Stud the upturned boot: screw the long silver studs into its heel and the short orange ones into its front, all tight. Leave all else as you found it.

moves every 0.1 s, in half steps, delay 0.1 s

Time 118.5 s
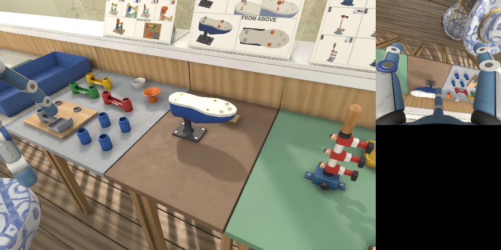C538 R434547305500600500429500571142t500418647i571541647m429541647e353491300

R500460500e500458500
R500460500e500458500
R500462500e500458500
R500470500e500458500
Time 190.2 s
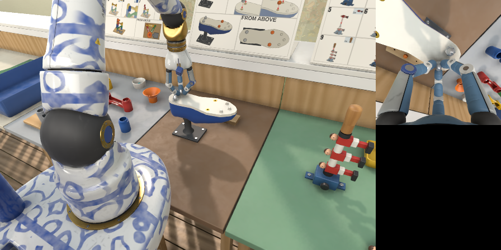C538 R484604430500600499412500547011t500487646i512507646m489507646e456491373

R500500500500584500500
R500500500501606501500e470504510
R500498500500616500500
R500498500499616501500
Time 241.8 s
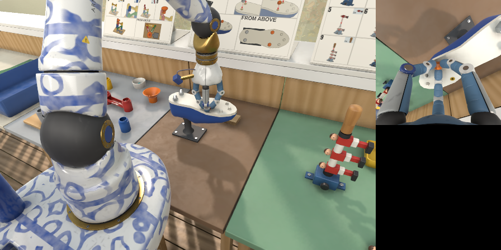C538 R505604403500600499537501593011t500486645i512506646m488507646e456488368

R501500501500610500500e473512524
R501500501500612500500
R500500500499608501500
R500500500500610503500e472518526
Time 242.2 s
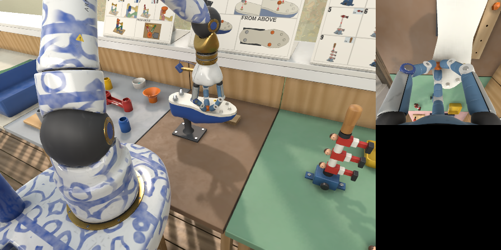C538 R506604403500600500593501536011t500486645i511506646m488506646e451490373

R500500500500610500500
R500502500500608500500
R500502500499600501500i483494490
R500502500499590501500
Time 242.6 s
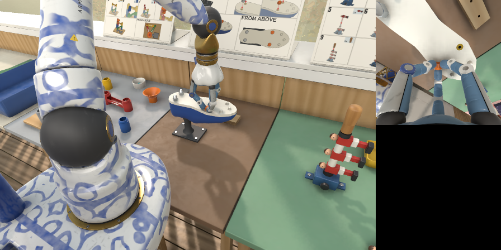C538 R506604403499600500591501459011t500487645i511506646m488506646e445494378

R500502500500582500500e475522523
R500502500500572500500
R500502500499562501500i482495491m516487489
R500502500499552501500
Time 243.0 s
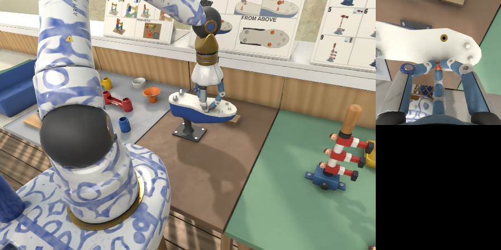C538 R506604403500600500556501417011t500487645i512505646m489508646e440498382

R500502500500542500500
R500502500500534500500i481497491m515485489
R500502500500528500500m515484488
R501502501500522500500
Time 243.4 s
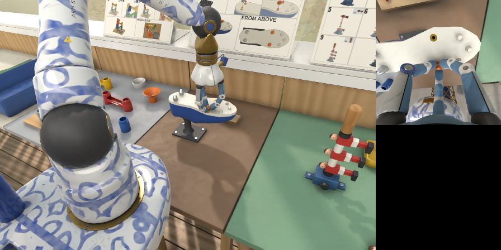C538 R506604403500600501532501405011t500487645i513504646m489509646e438500384

R501502501499516501500
R501502501499510501500i480499491m514482488
R500500500500496500500
Ri480501491m512481488
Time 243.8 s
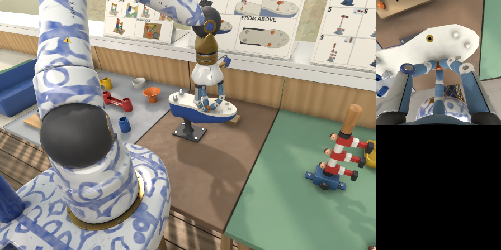C538 R506604403500600500526500404011t500487645i513504646m490509646e438501384

Rm513480487
hold
Ri479502491m512480488
R501500501500498500500t500507496i489499495m508490494
R501498501500494500500t500501500i499500500m501499500
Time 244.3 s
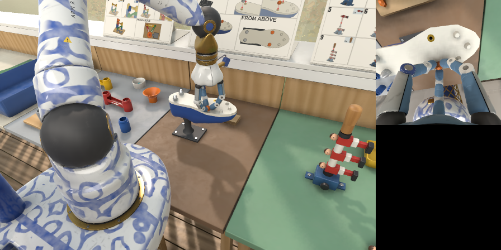C538 R506604403500600500529500404012t500487645i513505646m489509646e438500384

R501490501501486499500t500499500i501500500m499500500
R501478499501480499500t500498500i501501500m499500500
R500468508500478500500t500500499i500500499m501499499
R495462531499480501500t500496500i503503500m497501500
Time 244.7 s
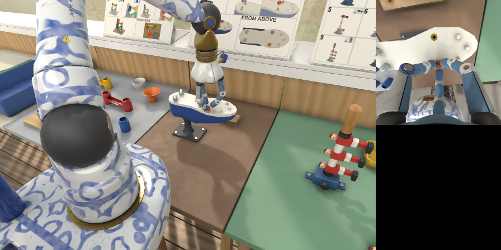C538 R506600404501600501541501409014t500485645i514505646m488509646e438498381

R491464561500468500500t500495501i504504500m495501500
R488470589500440500500i504504501m494501501
R484482610500414500500t500497501i502503500e517520522
R483502620501400501500i501502500e523530534
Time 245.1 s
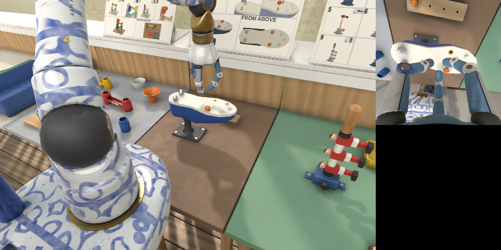C538 R503594422500600500575500434024t500481646i518509646m483510647e439500383

R483522620503394500500e533540541
R484544613503392500500t500499500e537550545
R485568601503394500500e539558546
R488590584504396501500e540564545
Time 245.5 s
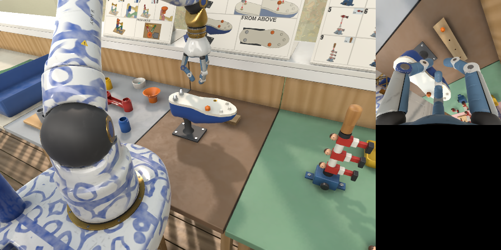C538 R500600444500600499600500497025t500479646i518510646m482510647e444507390

R493600561504414501500
R496598535503446500500
R497582517503476500500
R499558507503492500500
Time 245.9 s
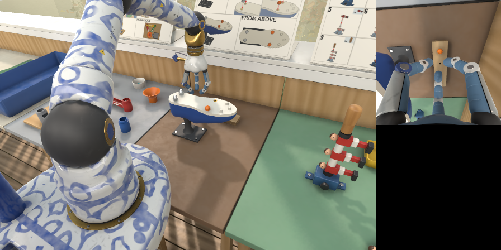C538 R498622455499600499587501549026t500479646i518510646m482510647e452523400

R500534503
R500516500
hold
hold
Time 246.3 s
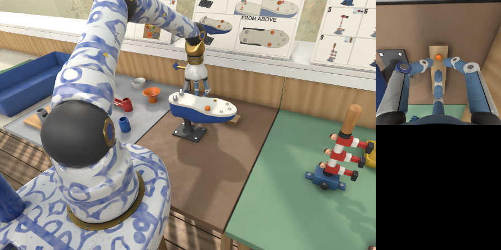C538 R498627456499600500587501549026t500479646i518510646m482510647e453525401

hold
hold
R501510499
R503520500
R503530500
